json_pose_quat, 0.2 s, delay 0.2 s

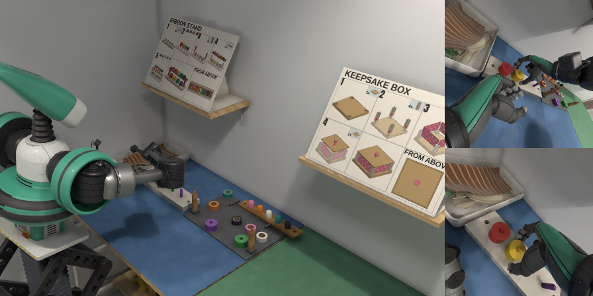R 585 50 49, -1 3 -100, 98 18 -1, 60, tips 15 9 124, 24 84 125, 6 84 125, -10 40 66, -22 39 60. L 460 106 90, -6 -97 -24, -96 -1 26, 22, tips 15 -28 124, 21 -66 126, 4 -66 125, -13 -66 122, -27 -68 109. Base. Camera -641 -1279 1165, 68 56 -47, 64 -77 1
{"right": {"position": [0.585, 0.050, 0.049], "rotation": [0.015, -0.642, -0.767, -0.008], "gripper": 0.060, "thumb": [0.015, 0.009, 0.124], "index": [0.024, 0.084, 0.125], "middle": [0.006, 0.084, 0.125], "ring": [-0.010, 0.040, 0.066], "little": [-0.022, 0.039, 0.060]}, "left": {"position": [0.460, 0.106, 0.090], "rotation": [0.502, 0.614, -0.495, 0.356], "gripper": 0.022, "thumb": [0.015, -0.028, 0.124], "index": [0.021, -0.066, 0.126], "middle": [0.004, -0.066, 0.125], "ring": [-0.013, -0.066, 0.122], "little": [-0.027, -0.068, 0.109]}, "base": [0.000, 0.000, 0.000]}

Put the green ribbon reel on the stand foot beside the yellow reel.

{"right": {"position": [0.579, 0.020, 0.100], "rotation": [0.009, -0.655, -0.755, 0.000], "gripper": 0.062, "thumb": [0.015, 0.008, 0.124], "index": [0.024, 0.085, 0.125], "middle": [0.006, 0.085, 0.125], "little": [-0.021, 0.039, 0.060]}, "left": {"index": [0.021, -0.065, 0.125]}}
